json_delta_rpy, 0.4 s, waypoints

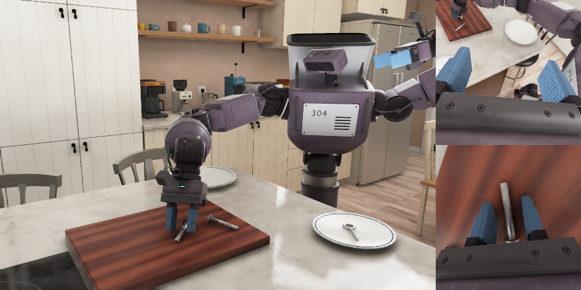R 857 -390 47, 46 0 -89, -4 -100 -2, 36. L 436 117 418, 17 -94 -31, -98 -17 -2, 94. Camera 1564 -174 405, -96 -18 -22, -18 98 0

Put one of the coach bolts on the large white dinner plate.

{"right": {"position": {"x": 0.1, "y": -0.3, "z": -2.9}, "rotation": {"roll": 0.0, "pitch": 0.0, "yaw": -0.8}}, "left": {"position": {"x": 0.0, "y": -0.6, "z": 0.3}, "rotation": {"roll": 0.3, "pitch": -0.3, "yaw": 0.3}}}
